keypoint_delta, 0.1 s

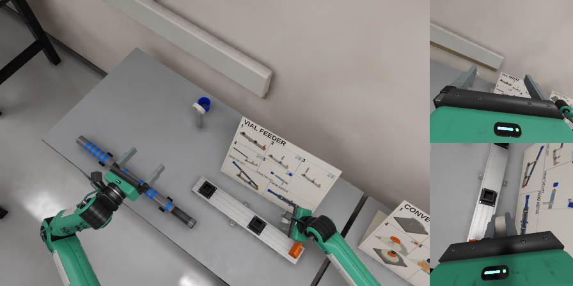R 279 1370 312, -40 85 34, 24 -26 94, 18. L -192 1034 417, 60 7 80, 78 -27 -56, 110. Base. Camera 1517, 1 91 42, 100 -1 0

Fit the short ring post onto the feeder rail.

R489497509495495496479505463 L500500500500500500500500500
